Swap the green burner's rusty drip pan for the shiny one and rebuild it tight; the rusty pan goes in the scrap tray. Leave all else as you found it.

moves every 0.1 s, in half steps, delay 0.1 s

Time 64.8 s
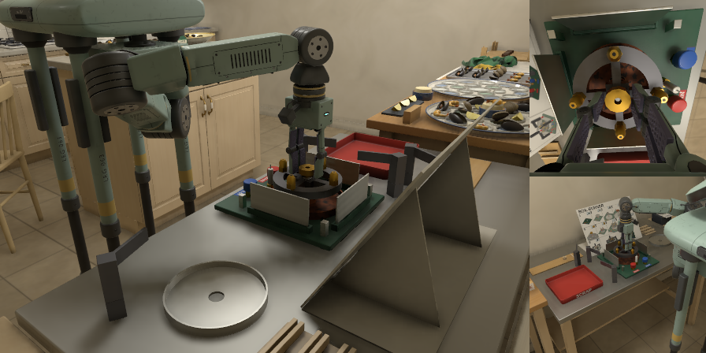C524 R524588461500600500428500570043e437538437

R500500500500504500500
R502500500500500500485
hold
R500500500
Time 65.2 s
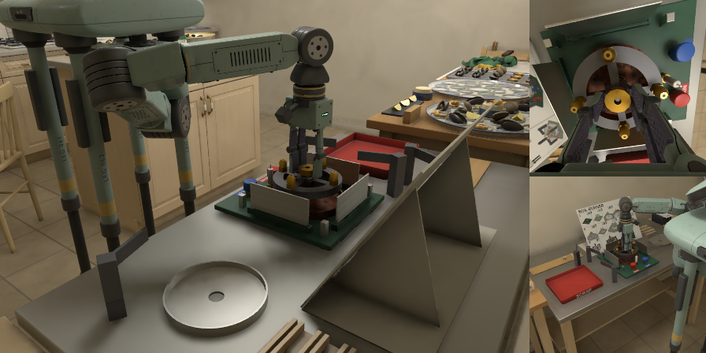C524 R524588461500600500432500573040e437537438

hold
hold
hold
hold
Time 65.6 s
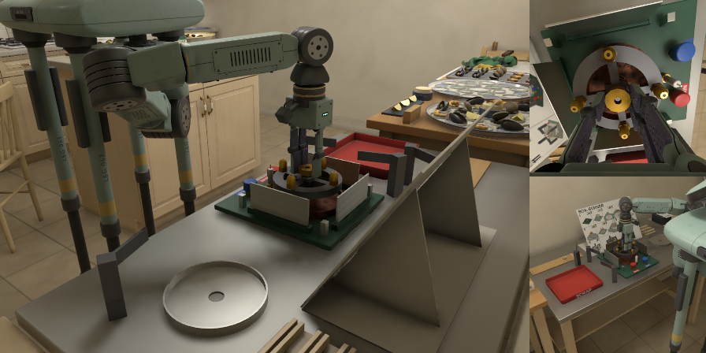C524 R524588461500600500431500573036e437537438

hold
R498500500500500502490
hold
hold
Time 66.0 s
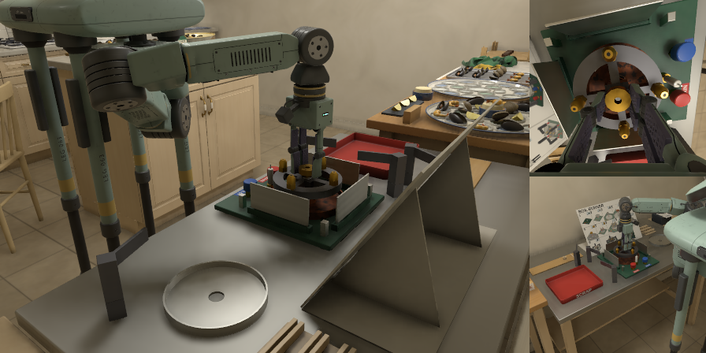C524 R524588461500600500431500573035e437537438

R498500498500500500500
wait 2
R498500500500456500500e507526489
R498500500500410500500
R498500498500392500500
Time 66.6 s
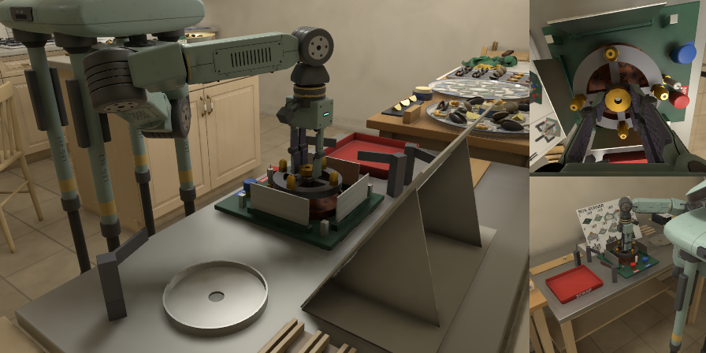C524 R524588461500600500423500564035e438539437

R498500498500392500500
R498500498500392500500
R500500498500392500500e506514495
R500500498500390500500e502504498
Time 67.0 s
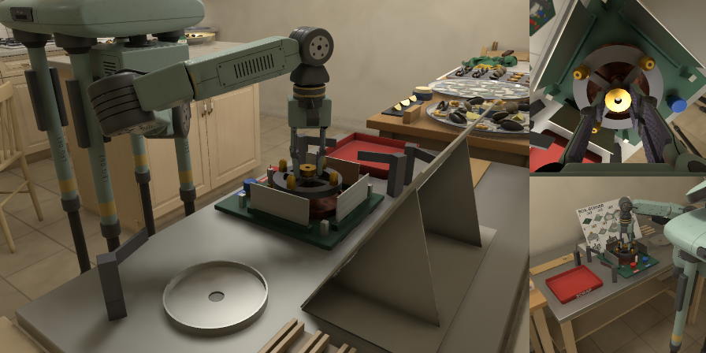C524 R524588461500600500400500500035e440548434

R500500498500392500500e498496500
R500500498500392500500e500500500
R500500498500394500500e500498502
R502500498500394500500e502502500
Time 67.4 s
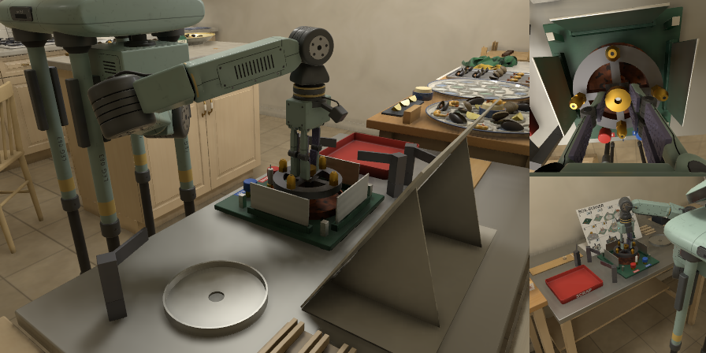C524 R524588461500600500440500420035e440548433

R502500498500390500500e500498500
R502500498500388500500
R502500500500390500500e500498500
R502500500500394500500e500500500
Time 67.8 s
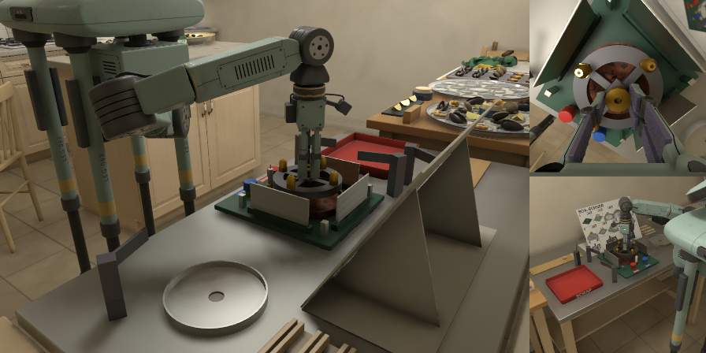C524 R524588461500600500516500401035e441549433

R502500500500392500500e498494502
R502500500500392500500e502502500
R502500500500392500500e498494502
R502500502500390500500e502502500
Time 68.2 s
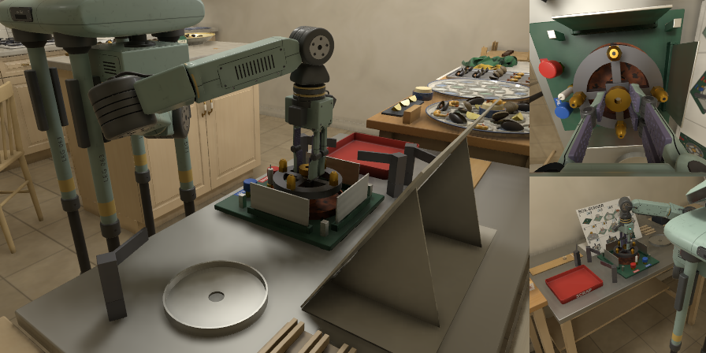C524 R524588461500600500581500442035e441548433

R502500502500392500500e498492502
R500500502500390500500e502500500
R500500502500390500500e498496500
R500500502502390500500e502502500
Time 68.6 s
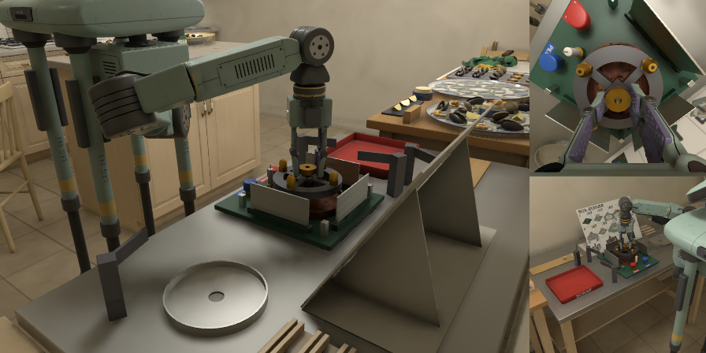C524 R524587461500600499598500519035e441548433

R500500502500390500500e498494502
R500498502500390500500e504504500
R500498502500392502500e500504498
R500500502500390502500e500504498
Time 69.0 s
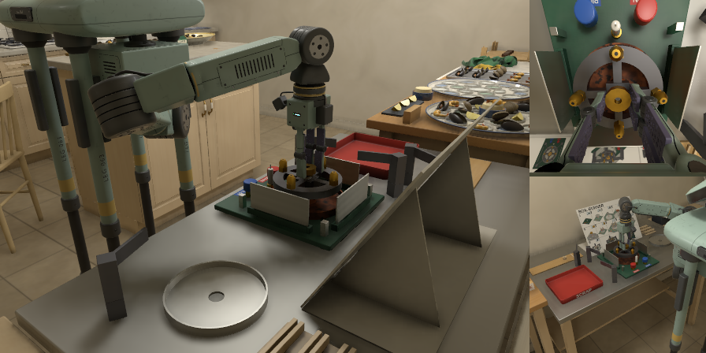C524 R524587461500600499554500584035e441548433

R498498500500398500500
R498496500500438500500
R498492500500476502500
hold
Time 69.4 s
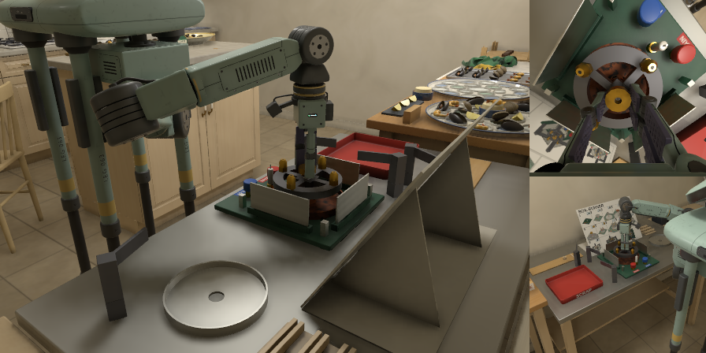C524 R524587461501600500490500599035e441551433

hold
hold
R498474498500502500500
R497452492500506500500
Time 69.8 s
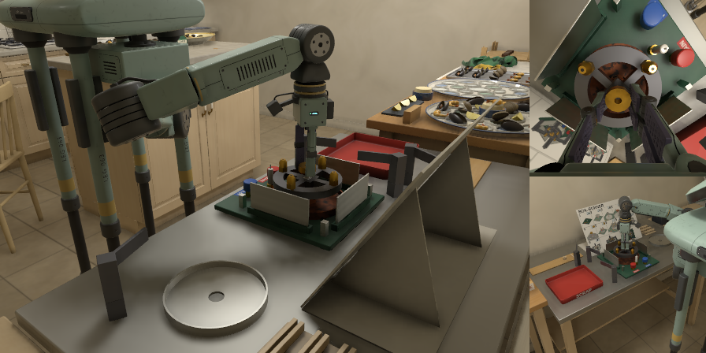C524 R524586461500600500487500599035e442550433

R495450468500518500500
R495464444500530500500
R494482432500536500500
R491494428500540500500e474486504
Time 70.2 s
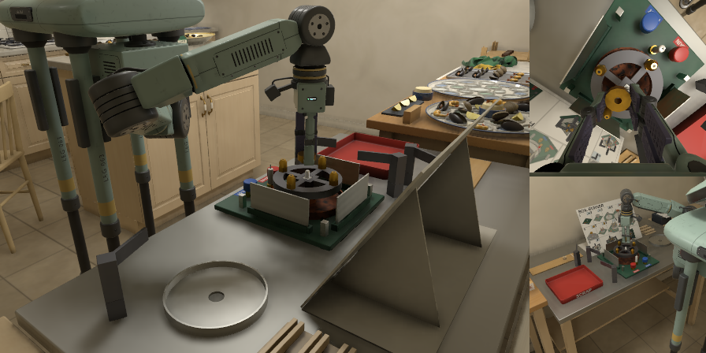C524 R523577455500600500499500600035e440546434

R491502427498540500500e476492502
R491504428498538500500e482500500
R491508428500538500500e486502499
R494510430500538500500e488498501
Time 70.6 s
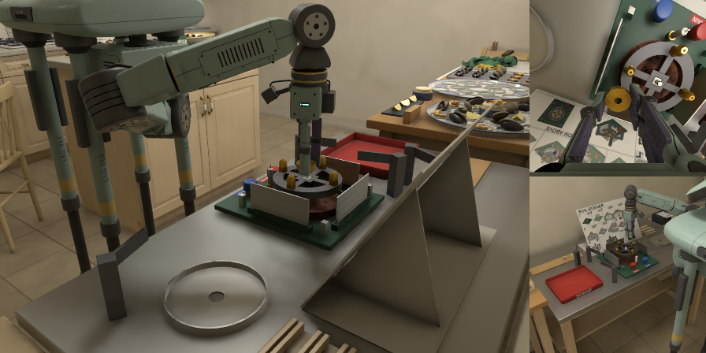C524 R521577439499600500528500596035e436545434

R494512430498538500500e490500501
R491512428498538498500
R491512428498538498500
R492512430498538500500
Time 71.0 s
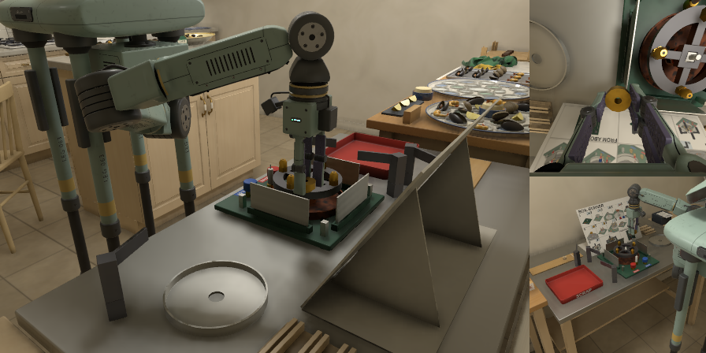C524 R520580423500600500555500584035e434545434

R494524432498536500500
R494538436500534500500
R496568456500522500500
R498594480498510500500
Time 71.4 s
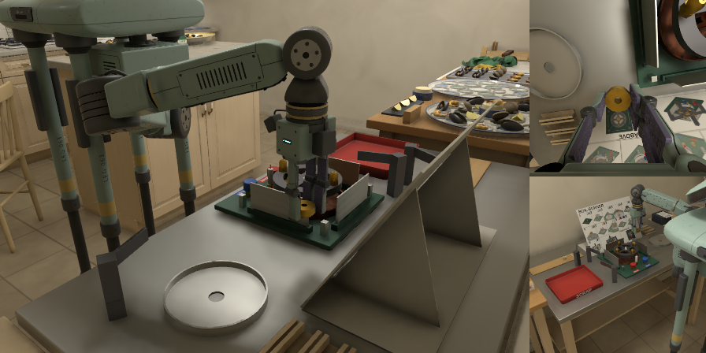C524 R518585409500600500575500566035e434548433

R499598494
R500580500
R498556502
R500530502
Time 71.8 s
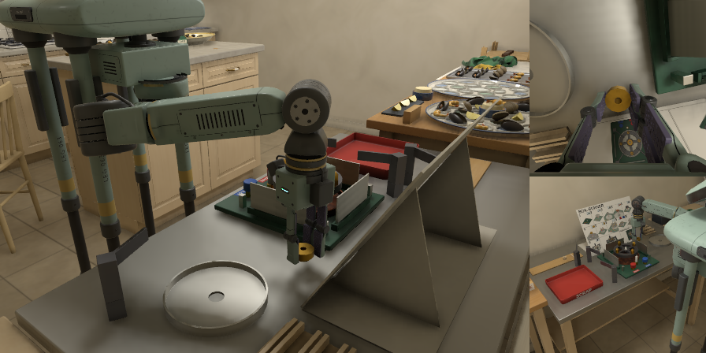C524 R518605406499600499578501563035e432557431

R500512502
R500502500
hold
hold
R500500500500500500513
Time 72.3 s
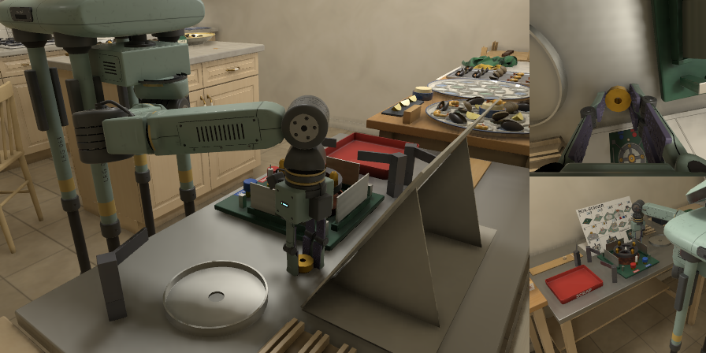C524 R518609406500600500578500563035e431559431

hold
hold
hold
hold
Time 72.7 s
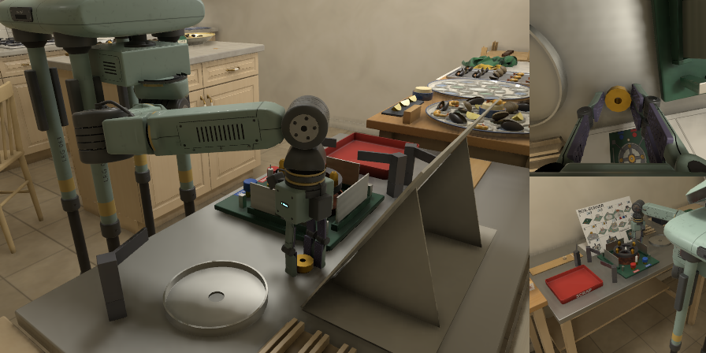C524 R518609406500600500578500563045e431559431

hold
R500488500
R500464500
R500434500
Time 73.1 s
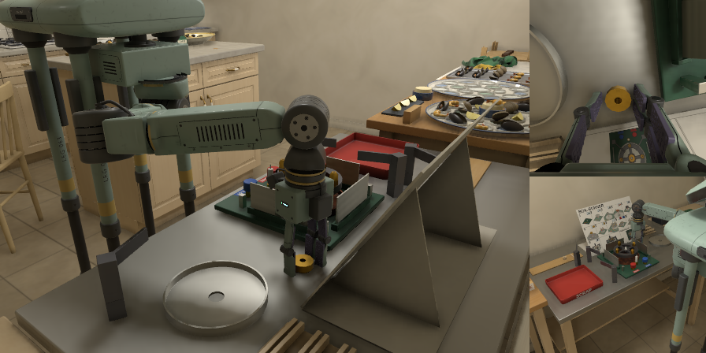C524 R518608406500600500578500563048e431559431

R500408500
R503398512500504500500
R507402533500510500500
R514426559500516500500
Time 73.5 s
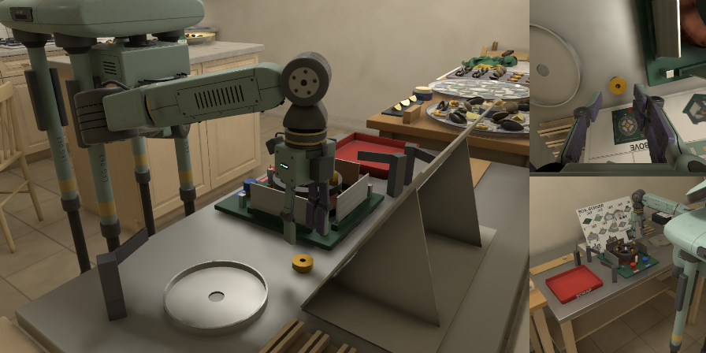C524 R518590407500600500579500562048e434550433

R518462587500522500500
R522488606502528502540
R522498610502530502540
R524500610500530500540
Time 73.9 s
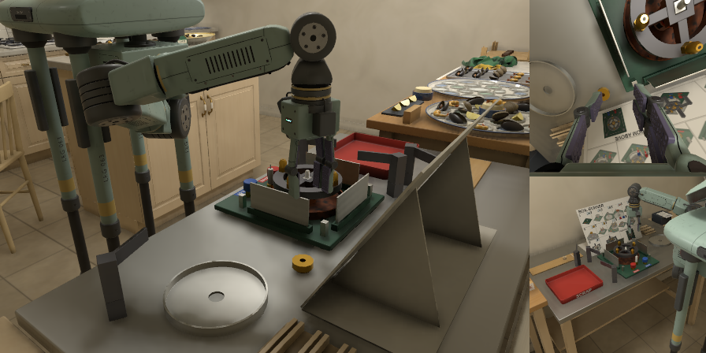C524 R521580424500600500587500549049e435542435

R525500612500530500540e515470513
R525504612502530500540e521468514
R522508608502530500540e531490505
R518516589502524500533e534516495
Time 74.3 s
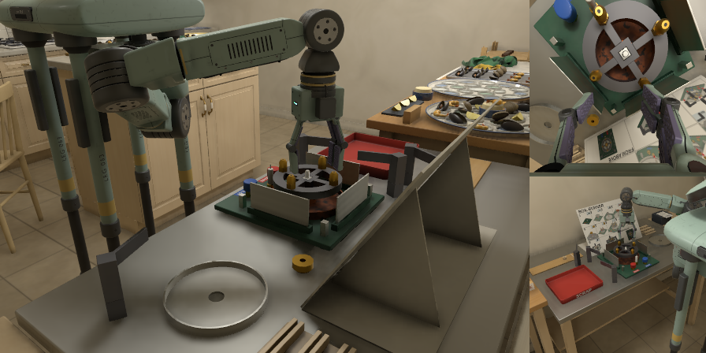C524 R527580448499600499596501528079e439536438

R513526557502516500500
R507526529502508500500
hold
hold
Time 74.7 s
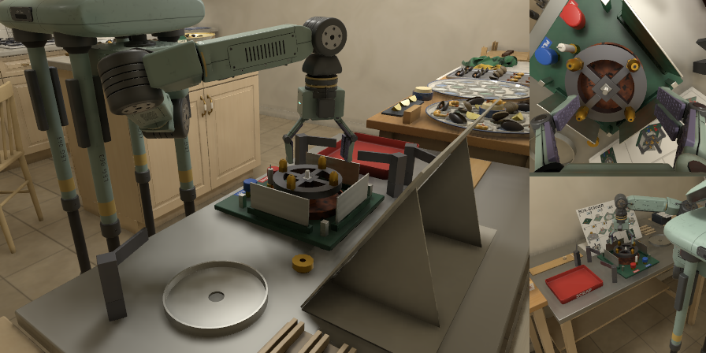C524 R529584462499600499599501515112e444538437

hold
R502516500
R502532500
R500544500
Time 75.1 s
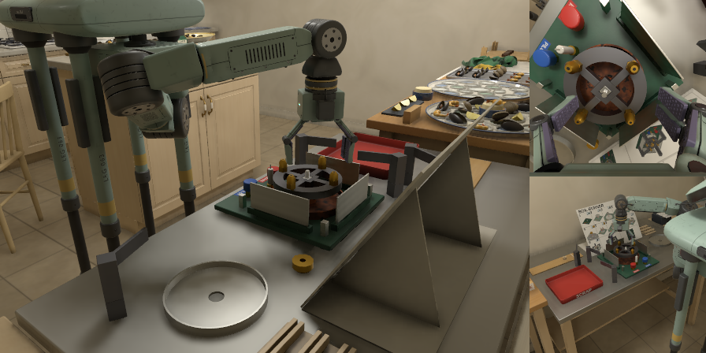C524 R530585462499600500599501515112e444539437

R500544500
R500536500
R500524500
hold
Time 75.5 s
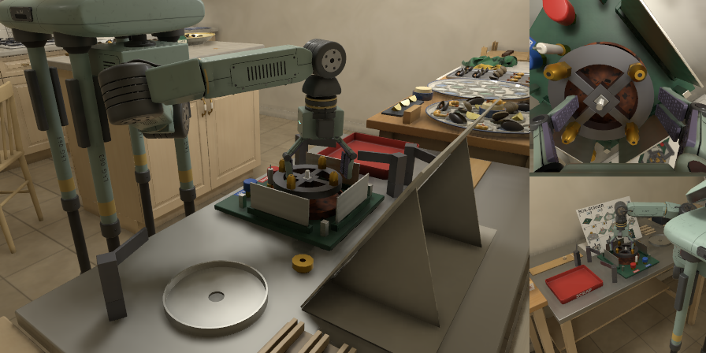C524 R530594462499600500599501515112e444543435

R500504500
hold
R500500500500500500477
hold
hold
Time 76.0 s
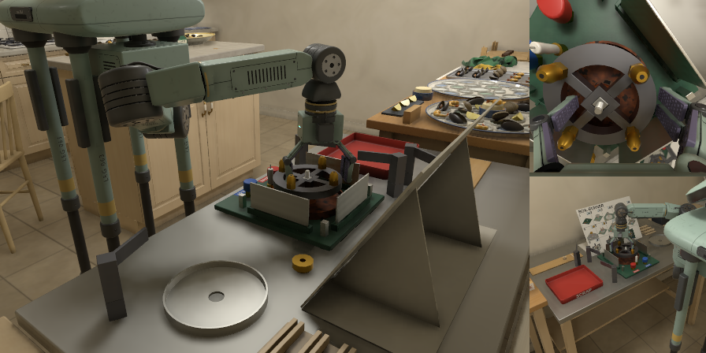C524 R530596462499600500599501515112e444544435

hold
hold
hold
hold
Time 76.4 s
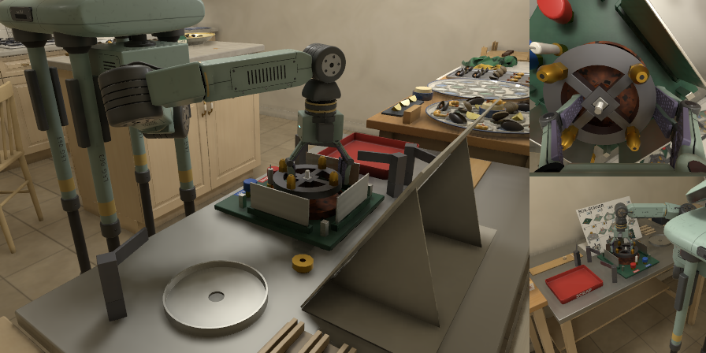C524 R530596462500600500599501515100e444543435

hold
hold
hold
R500476500
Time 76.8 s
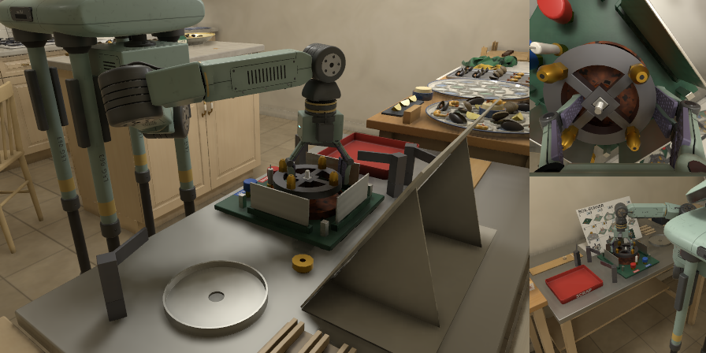C524 R530596462500600500599500515100e444543435

R500450498
R498414498500502500500
R487398493
R456420478500506500500
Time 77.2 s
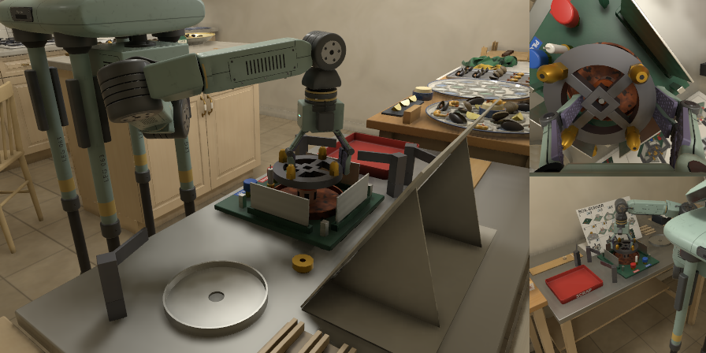C524 R530587461500600500599500515100e444540437

R424458457500512500500
R407486446500514502500
R405494447500512504500
R405494447500514504500e405510511
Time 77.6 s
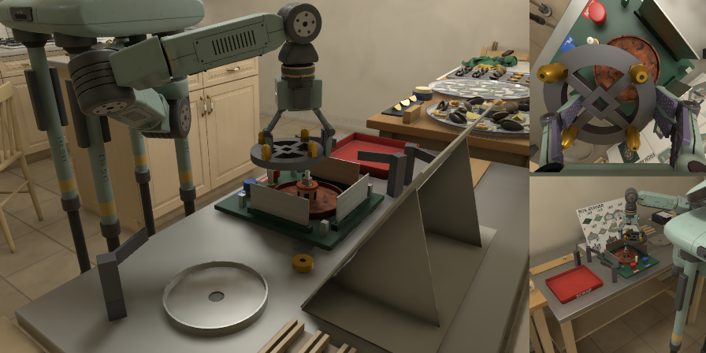C524 R516577454501600500600499508100e429538437

R405494447500514502500e407512517
R404492445500514502500e411516518
R404494445498514504500e416518522
R405498447498514504500e420518526
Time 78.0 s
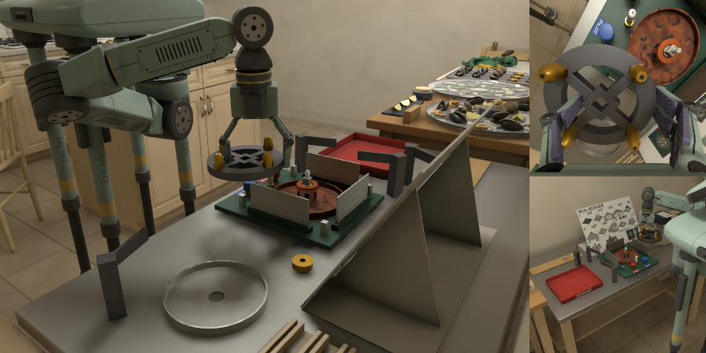C524 R495577442501600501600499498100e408543440

R415508452500512502500e425504535
R445542469500508502500e443498531
R477580486e467516513
R496600498e486536495
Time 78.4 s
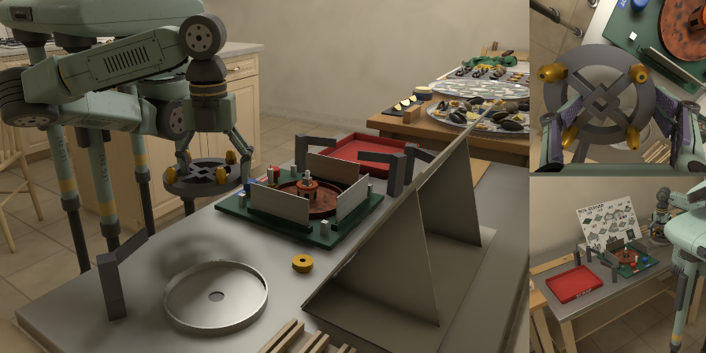C524 R478582432502600500599499489100e391546447

R500602500e491542491
R500586502e493534493
R498570502
R500544502
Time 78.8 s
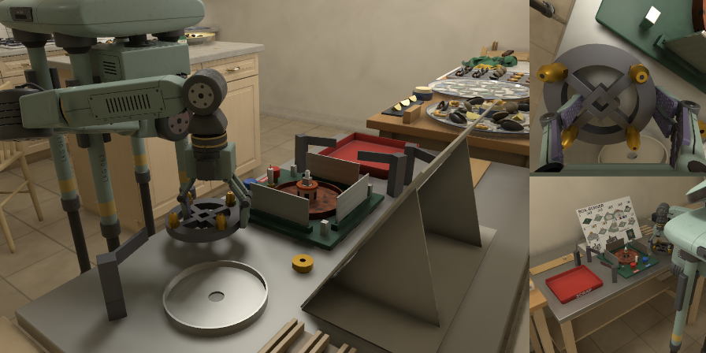C524 R478604432501600500599499489100e388555446

R500522500
R500504500
hold
hold
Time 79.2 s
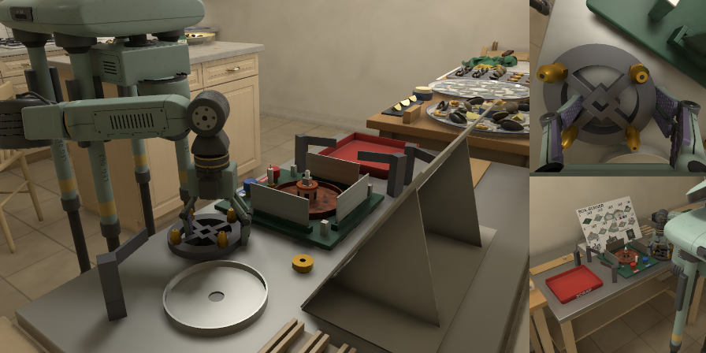C524 R478611432500600500599500489100e388558445

R500494500
hold
hold
hold
R500492500
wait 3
R500500500500500502512
hold
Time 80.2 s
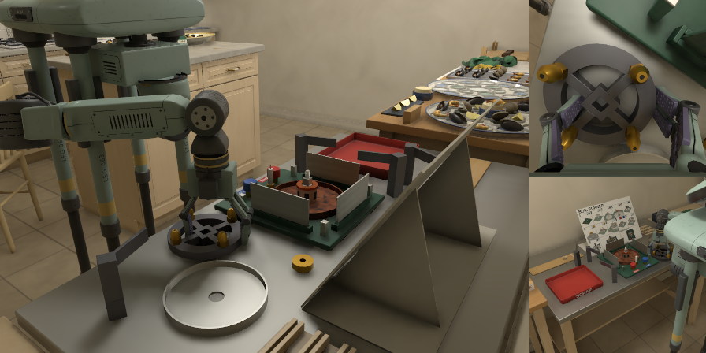C524 R478611432500600500599500489100e388558445

hold
hold
hold
hold
R498496502
